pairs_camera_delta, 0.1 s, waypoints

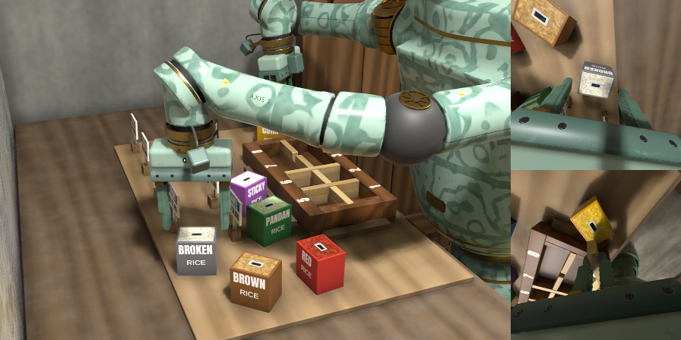R 67 -129 1311, 16 93 34, 46 -38 80, 11. L -87 73 909, 1 91 42, -100 0 2, 74. Base. Camera 541, -1 -91 -42

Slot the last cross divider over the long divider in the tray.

R: position x=-3 y=+10 z=-22 rotation rx=+0.2 ry=-8.0 rz=-4.2 grip=-11 | L: position x=+0 y=+0 z=+0 rotation rx=-0.1 ry=+0.0 rz=+0.2 | base forward=+0 left=+0 turn_left=+0.0
